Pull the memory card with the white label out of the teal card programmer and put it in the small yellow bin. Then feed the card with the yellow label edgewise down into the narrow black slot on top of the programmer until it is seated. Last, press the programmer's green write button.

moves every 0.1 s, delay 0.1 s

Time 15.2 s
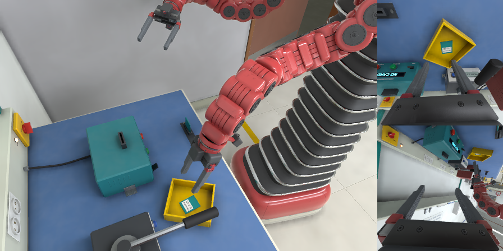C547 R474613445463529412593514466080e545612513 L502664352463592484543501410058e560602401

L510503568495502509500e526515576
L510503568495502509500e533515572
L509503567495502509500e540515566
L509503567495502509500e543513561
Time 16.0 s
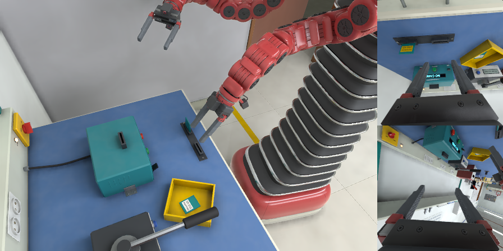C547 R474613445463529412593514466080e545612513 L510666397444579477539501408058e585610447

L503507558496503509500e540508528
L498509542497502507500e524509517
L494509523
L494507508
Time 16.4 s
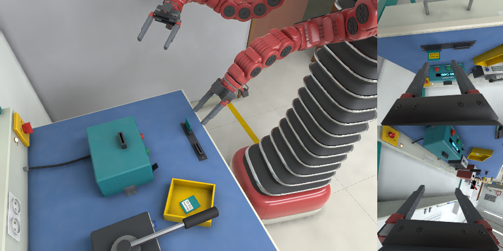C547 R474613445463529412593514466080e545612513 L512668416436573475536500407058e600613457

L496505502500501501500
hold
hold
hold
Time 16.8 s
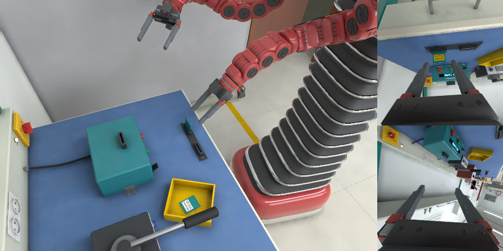C547 R474613445463529412593514466080e545612513 L510671419434570475536500407058e600615457

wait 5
L501499499
hold
hold
hold
L498501499
L495504498
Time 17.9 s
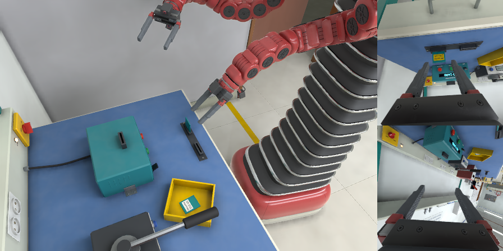C547 R474613445463529412593514466080e545612513 L509671419434570475535500407058e600615457

L489509497
L485513496500500500494
L483516495
L485517495
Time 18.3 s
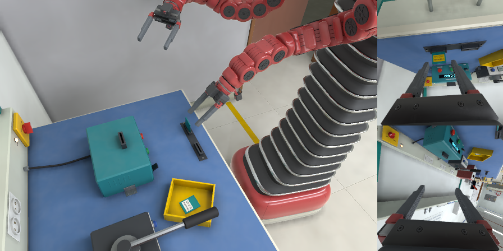C547 R474613445463529412593514466080e545612513 L506673418433570474536500407057e597617455

L490514495
L494510497501500500500
L497504497
hold
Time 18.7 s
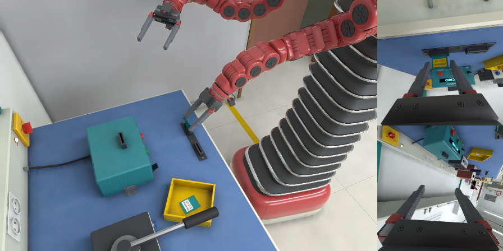C547 R474613445463529412593514466080e545612513 L501679417434570474536500407052e593621452

hold
L500498500500500500460
L501498500500500500460
L501499500500500500460
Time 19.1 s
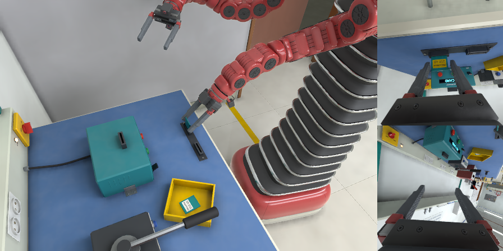C547 R474613445463529412593514466080e545612513 L501679416434570474536500407052e592621451

hold
hold
hold
L501498500500500500460
L501498500500500500490
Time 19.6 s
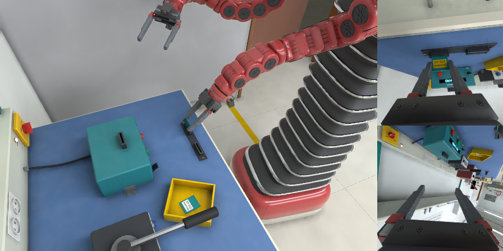C547 R474613445463529412593514466080e545612513 L501679416434570474536500407041e592621451

L501499500500500500490
L501499500500500500490
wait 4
L500493500
L500487500
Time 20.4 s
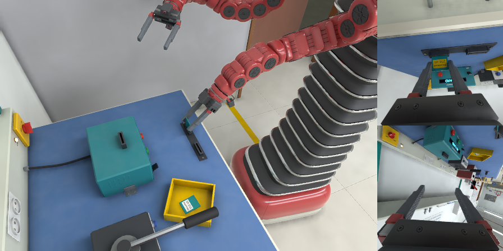C547 R474613445463529412593514466080e545612513 L501679417434571474536500407041e592621452

L500477500
L501469499
L498462496
L493460493
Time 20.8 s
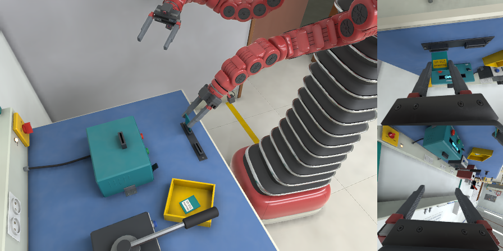C547 R474613445463529412593514466080e545612513 L501673416434571475536500407041e592618453

L484460485500500501500
L475461478
L466464470499500501500
L460464464499500502500
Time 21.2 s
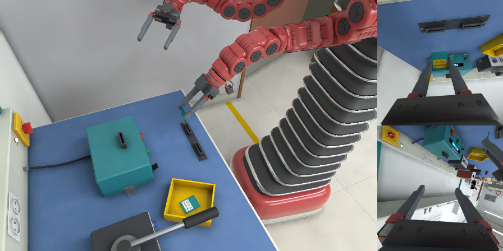C547 R474613445463529412593514466080e545612513 L496660413433570475536500407041e586613452

L457468462
L455467461500500502500
L454472463
L451475463
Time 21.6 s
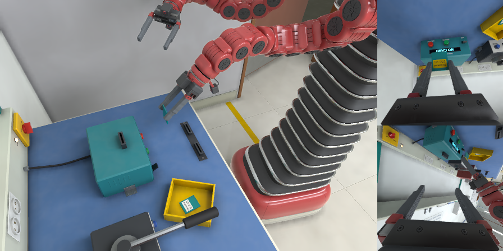C547 R474613445463529412593514466080e545612513 L480648400433569474536500407041e570609441

L447482465
L446491469501501500500
L450501476501501499500
L458509480501501498500
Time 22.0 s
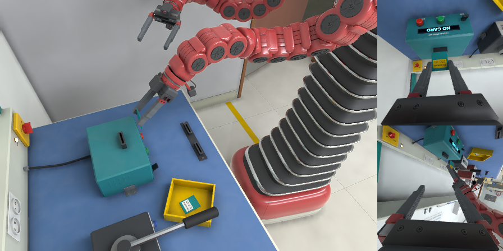C547 R474613445463529412593514466080e545612513 L461642389433569473536499407041e553603425

L474514488
L488514494
L498510499
hold
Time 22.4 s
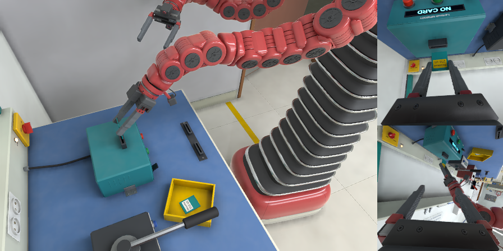C547 R474613445463529412593514466080e545612513 L450645383434570474536499407041e544599413

L501500501
hold
hold
hold
L501498501
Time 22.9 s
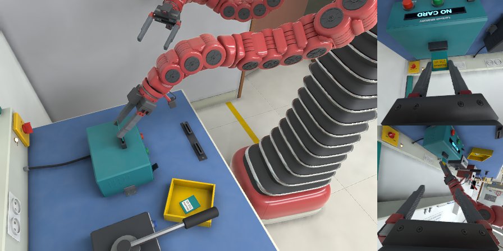C547 R474613445463529412593514466080e545612513 L450647383434570474536500407041e544600412

L500497502
hold
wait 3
L501501500
L501504500
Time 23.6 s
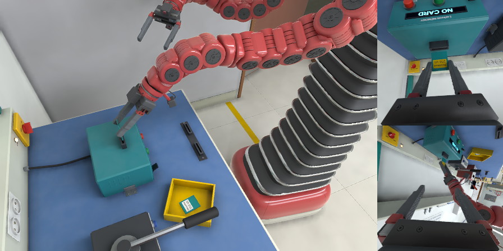C547 R474613445463529412593514466080e545612513 L449647384434570475535500406041e544599413

L501505500
L501504500
L501503500
L501503500
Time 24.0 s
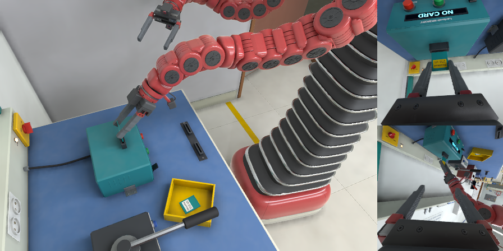C547 R474613445463529412593514466080e545612513 L449649384434570474535500407041e544600412

L500502499
L499502499
L500504499
L501506500
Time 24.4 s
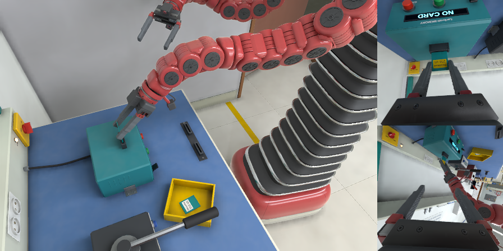C547 R474613445463529412593514466080e545612513 L449649384434570475535500407041e544600412

hold
L501507500
hold
hold
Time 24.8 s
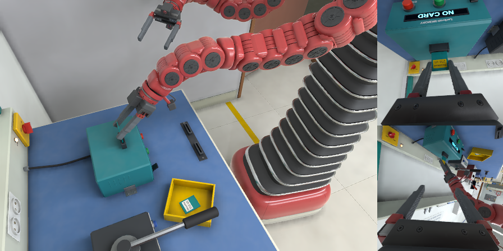C547 R474613445463529412593514466080e545612513 L449649384433570475536500407041e544600412

L501503500
L501500500
L502496500
L502493500
